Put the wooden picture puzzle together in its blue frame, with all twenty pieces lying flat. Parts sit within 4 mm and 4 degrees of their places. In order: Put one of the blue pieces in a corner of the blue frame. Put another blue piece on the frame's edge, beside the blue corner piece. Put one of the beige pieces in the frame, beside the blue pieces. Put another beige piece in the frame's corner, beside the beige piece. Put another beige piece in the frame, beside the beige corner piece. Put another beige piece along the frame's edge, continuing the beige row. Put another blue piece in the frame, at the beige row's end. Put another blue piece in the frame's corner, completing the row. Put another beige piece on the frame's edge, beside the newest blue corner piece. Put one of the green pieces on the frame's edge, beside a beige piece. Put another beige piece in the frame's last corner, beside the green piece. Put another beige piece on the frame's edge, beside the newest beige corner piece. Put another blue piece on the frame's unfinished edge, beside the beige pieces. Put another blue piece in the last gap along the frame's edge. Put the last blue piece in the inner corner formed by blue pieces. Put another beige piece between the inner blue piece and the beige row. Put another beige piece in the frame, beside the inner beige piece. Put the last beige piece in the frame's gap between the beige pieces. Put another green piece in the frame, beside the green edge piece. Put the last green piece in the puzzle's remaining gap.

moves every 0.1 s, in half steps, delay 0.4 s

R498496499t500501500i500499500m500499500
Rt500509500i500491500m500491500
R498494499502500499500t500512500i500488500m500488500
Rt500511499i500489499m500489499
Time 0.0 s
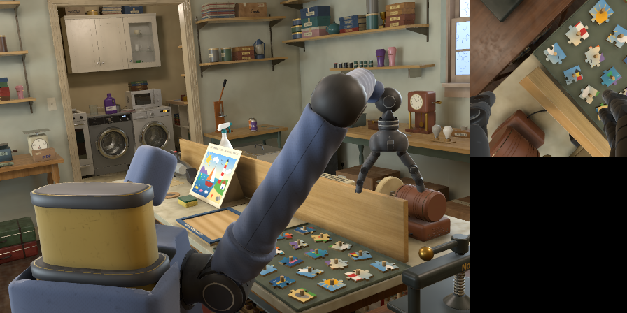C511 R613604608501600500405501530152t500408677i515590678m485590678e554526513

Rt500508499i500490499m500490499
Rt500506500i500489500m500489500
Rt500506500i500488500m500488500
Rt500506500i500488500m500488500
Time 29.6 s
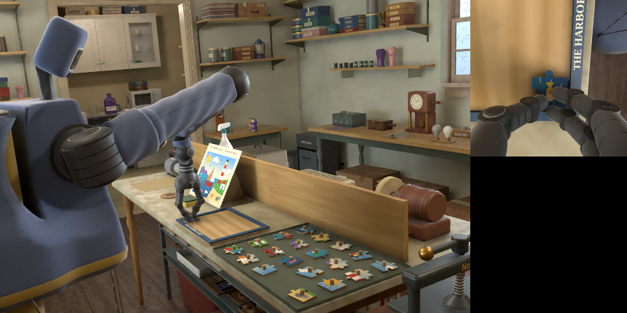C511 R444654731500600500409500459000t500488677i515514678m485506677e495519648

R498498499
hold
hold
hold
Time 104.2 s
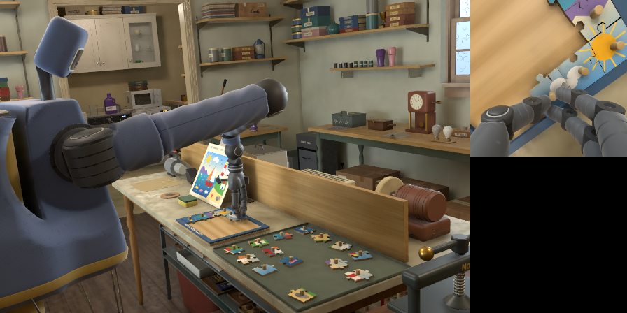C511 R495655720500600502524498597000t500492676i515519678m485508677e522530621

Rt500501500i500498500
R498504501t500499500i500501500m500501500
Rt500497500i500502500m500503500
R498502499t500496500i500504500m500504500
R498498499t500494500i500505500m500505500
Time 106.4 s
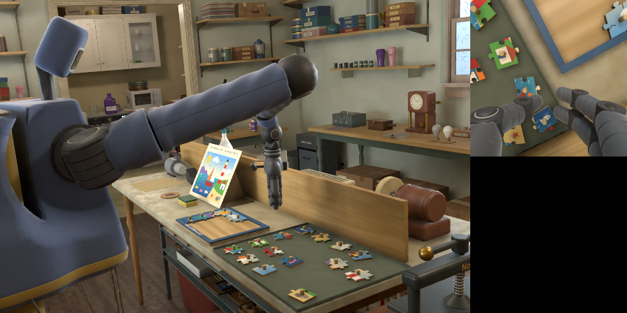C511 R532634678500600503506497600017t500480676i515519678m485518678e538513576

R580496410499486498500e505502424
R580496410498486499500e504506426
R580500410498486499500e501506431
R580506410499488498500e500510435
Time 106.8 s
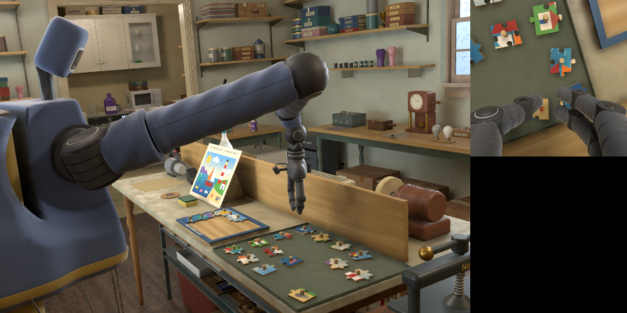C511 R551633658500600503493497600017t500480676i515519678m485518678e542512555

R579514413499490498500e501518439
R578522415499492498500e502522449
R569532422498494499500e502522462
R561538430498496499500e504528470
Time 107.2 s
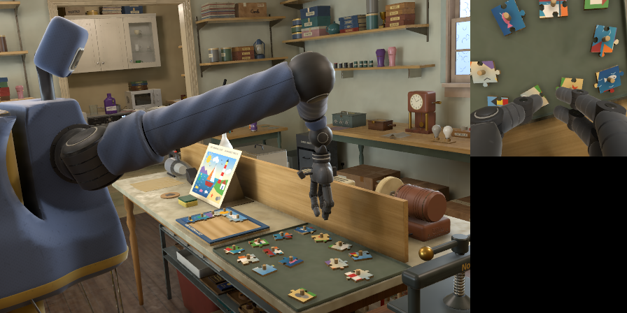C511 R569634637500600502483498598017t500480676i515519678m485518678e542512538

R545542447e505530482
R529544464e508542485
R515538481e509550489
R508526491e507536494
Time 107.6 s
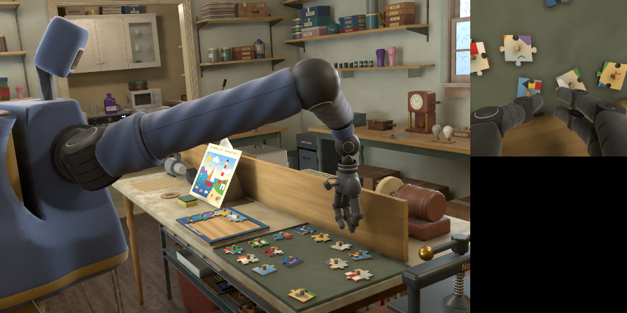C511 R586640619500600502477498597017t500480676i515519678m485518678e542516525

R501512498e504522499
Re502510501
hold
R496496501
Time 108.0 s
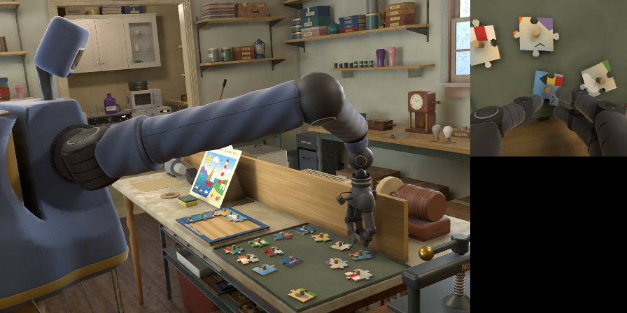C511 R593650612500600501476499597017t500480676i515519678m485518678e543524521

hold
hold
hold
R496494501
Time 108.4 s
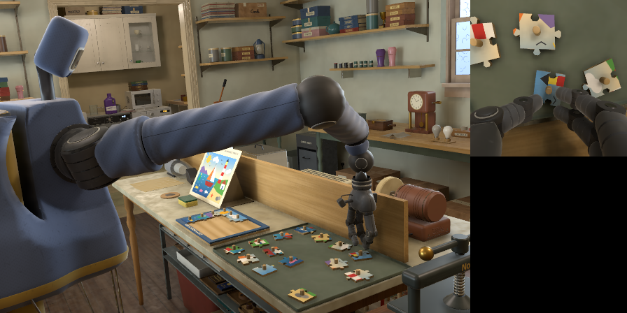C511 R593651611500600501476499597017t500480676i515519678m485518678e544526521

hold
hold
hold
R497500497500498500500
R496502495
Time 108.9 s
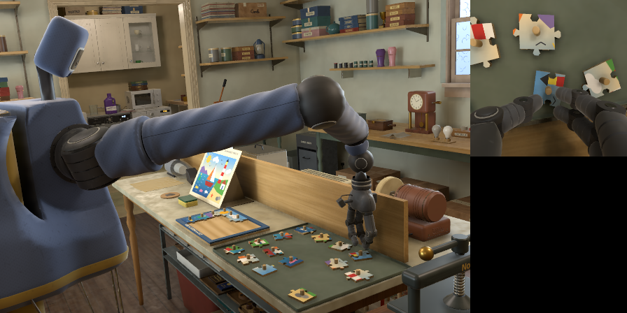C511 R593651612500600501476499597017t500480676i515519678m485518678e544526521

R497504497
R498508499
R498512501
R498516501
R496516501
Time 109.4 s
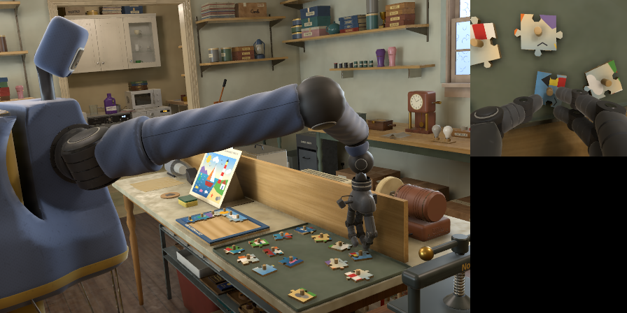C511 R592652611500600501476499597017t500480676i515519678m485518678e544526520

R496512501
R498506501
R498502501t500503500i500496500m500496500
R496500499t500504500i500495500m500495500
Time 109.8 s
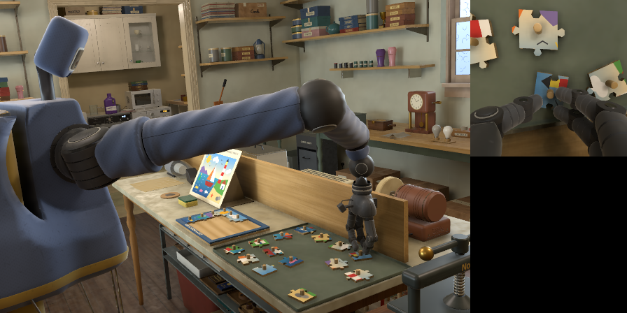C511 R593655611500600501476499597017t500480676i515519678m485518678e544528521

Rt500504500m500495500
Rt500504500i500495500m500495500
Rt500504500i500500499m500495500
Rt500499500i500501500m500495500
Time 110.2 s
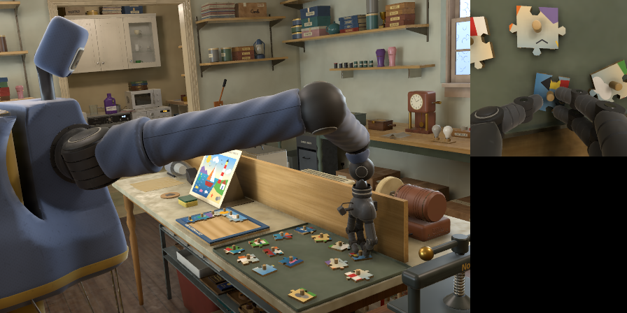C511 R593657611500600501476499597014t500481676i515518678m485517678e544529521

Ri500501500m500495500
R498498501t500502499i500496499m500499499
Rt500505499i500494499m500499499
R498494501
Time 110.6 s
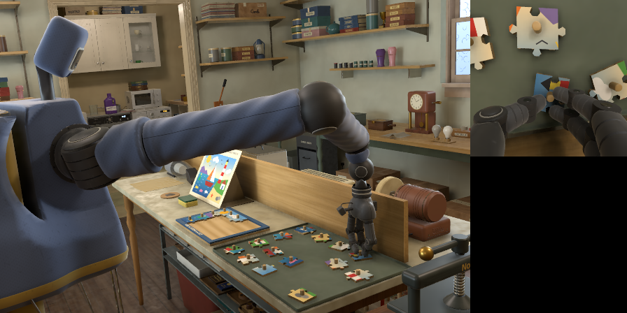C511 R592657611500600501476499597005t500485676i515516678m485511678e544529521

R498488501i500496499
R498480499i500496498m500499499
R496472499t500503499i500495498
R496470501
R498474501e498486507
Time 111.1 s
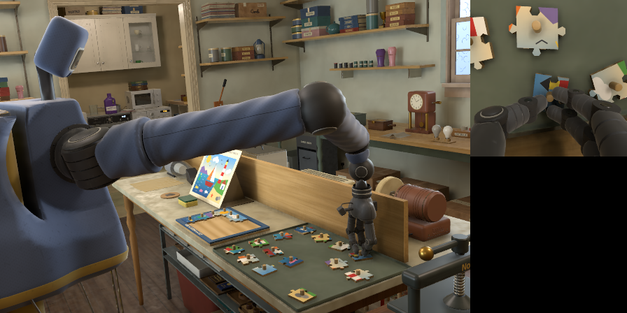C511 R593657611500600501476499597001t500487676i515514678m485508677e544529521

R498482501e500494506
R498486501e502502506
R498494499e502502506
hold
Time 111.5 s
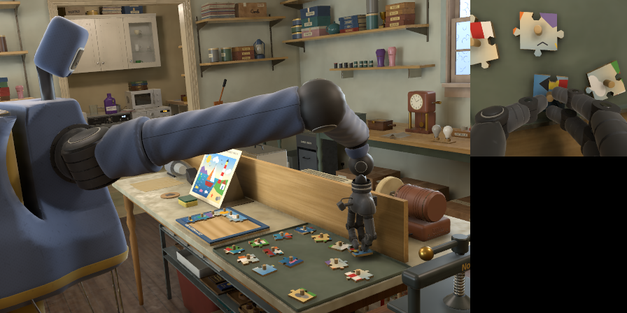C511 R592652611500600501476499597001t500487676i515514678m485507676e544527520

hold
R493478504
R487460512500498500500
R471446529500492500500
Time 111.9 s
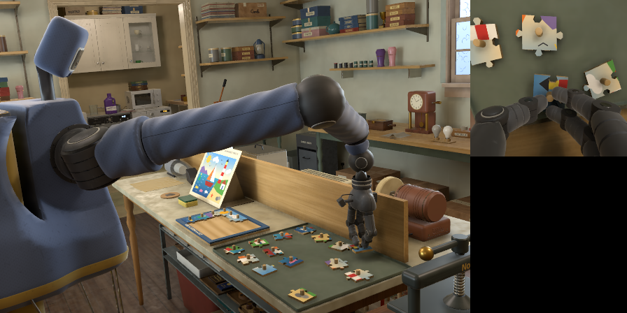C511 R593650611500600501476499597001t500487676i515514678m485507676e544525520

R452440549500484500500
R434444567498472501500e498466544
R423456580498462501500e498464559
R414466591500452500500e500474565
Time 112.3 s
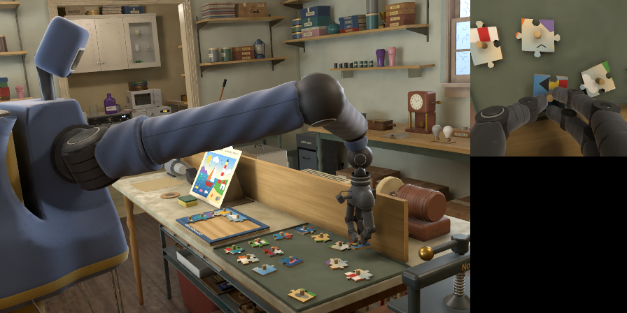C511 R592646612500600501475499597001t500487676i515514678m485507676e543524520

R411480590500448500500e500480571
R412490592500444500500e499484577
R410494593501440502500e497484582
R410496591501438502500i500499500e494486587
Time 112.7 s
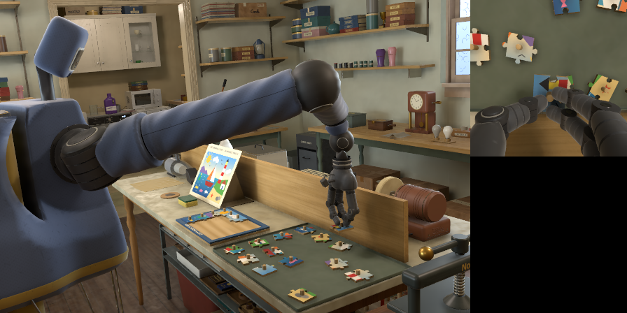C511 R579635626500600501456499590001t500487676i515514678m485507676e542516528

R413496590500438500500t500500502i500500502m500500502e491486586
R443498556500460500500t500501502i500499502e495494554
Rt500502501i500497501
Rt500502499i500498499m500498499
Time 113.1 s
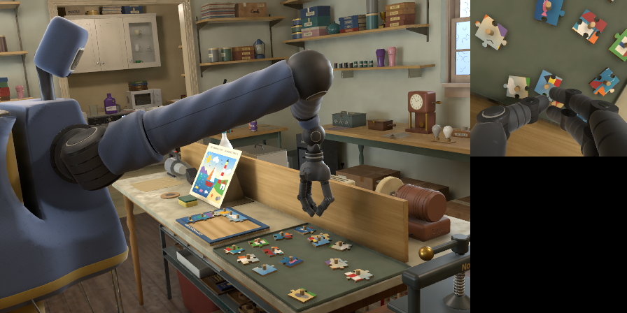C511 R560633647500600501423499563000t500490675i515510676m485507676e542511545

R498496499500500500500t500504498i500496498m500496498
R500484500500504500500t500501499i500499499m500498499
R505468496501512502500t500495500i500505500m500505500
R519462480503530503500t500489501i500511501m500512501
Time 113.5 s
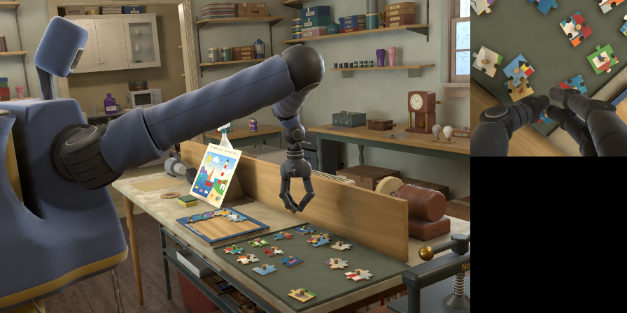C511 R548633659500600500407500537000t500490677i515509678m485507678e540508557

R536468465506550505500t500489501i500511501m500512501
R546486458506562505500e510522441
R545506460505568503500e510530449
R536520467505568503500e511538453
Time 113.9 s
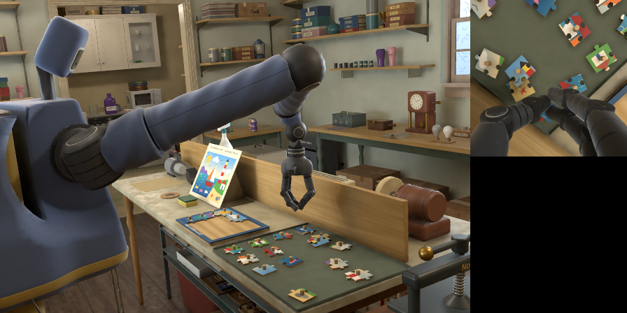C511 R549630659499600500409499541000t500491676i515508677m485507677e540507556

R529532471505570503500e512544455
R521542473504570501500
R516552477506570498500
R508556483508560498500
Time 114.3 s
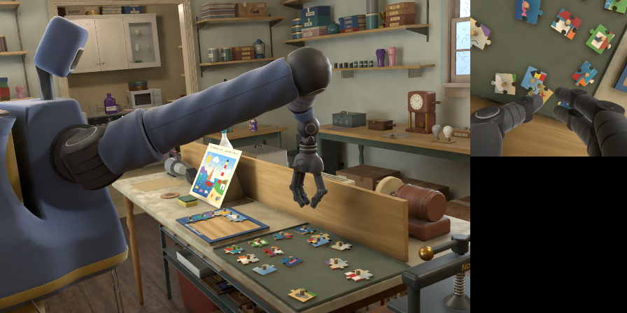C511 R558627650497600505435494576015t500480677i515518678m485518678e542511543

R501560489508550498500
R499550496506532498500e506536486
R498534499504512499500e504522491
R496518501e502516493
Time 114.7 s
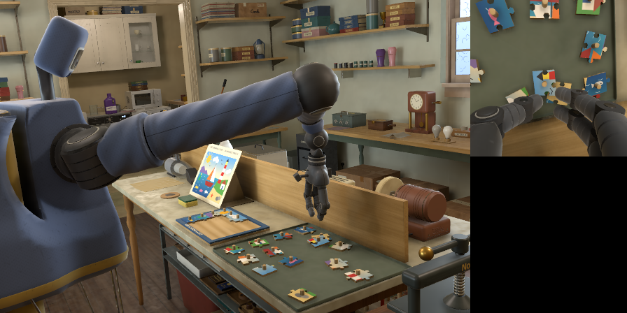C511 R564637644500600510484490598016t500480677i515519678m485519678e544521534

R496506499502498499500e501510496
hold
R498496499
hold
